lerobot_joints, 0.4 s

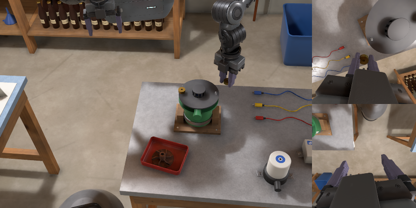R joints 141 33 -91 128 -84 50 -172, 299 -112 1158, 0 0 -100, 0 -100 0, 94. L joints 131 51 -127 113 -78 21 100, 448 307 991, 0 0 -100, -72 -69 0, 25. Torso joints 578. Base. Camera 1409 34 1973, -67 1 -74, 8 100 -6
{"right_j1.pos": 140.6, "right_j2.pos": 33.0, "right_j3.pos": -90.8, "right_j4.pos": 127.7, "right_j5.pos": -83.7, "right_j6.pos": 49.7, "right_j7.pos": -172.5, "right_grip.pos": 100, "left_j1.pos": 130.8, "left_j2.pos": 50.6, "left_j3.pos": -126.8, "left_j4.pos": 113.0, "left_j5.pos": -77.5, "left_j6.pos": 21.3, "left_j7.pos": 100.1, "left_grip.pos": 26, "t1.pos": 577.9, "forward.pos": 0.0, "left.pos": 0.0, "turn_left.pos": 0.0}

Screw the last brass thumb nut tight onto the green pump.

{"right_j1.pos": 140.6, "right_j2.pos": 33.0, "right_j3.pos": -90.8, "right_j4.pos": 127.7, "right_j5.pos": -83.7, "right_j6.pos": 49.7, "right_j7.pos": -172.5, "right_grip.pos": 100, "left_j1.pos": 128.3, "left_j2.pos": 43.3, "left_j3.pos": -124.3, "left_j4.pos": 108.5, "left_j5.pos": -75.8, "left_j6.pos": 23.6, "left_j7.pos": 143.9, "left_grip.pos": 0, "t1.pos": 577.9, "forward.pos": 0.0, "left.pos": 0.1, "turn_left.pos": 0.0}
